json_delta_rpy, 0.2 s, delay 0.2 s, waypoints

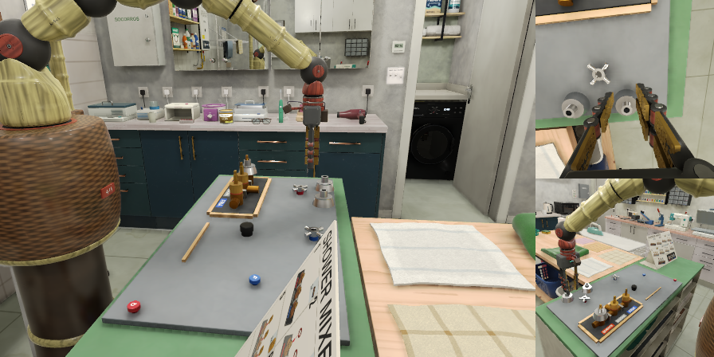R 755 269 989, 0 0 -100, 5 100 0, 37. Base. Camera 778 -817 1307, -14 93 -33, 99 14 -2

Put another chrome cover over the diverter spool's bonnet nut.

{"arm": {"position": {"x": 43.4, "y": 0.7, "z": -19.1}, "rotation": {"roll": 0.0, "pitch": -0.4, "yaw": 3.3}}, "base": {"forward": 0.2, "left": -0.3, "turn_left": 0.0}}
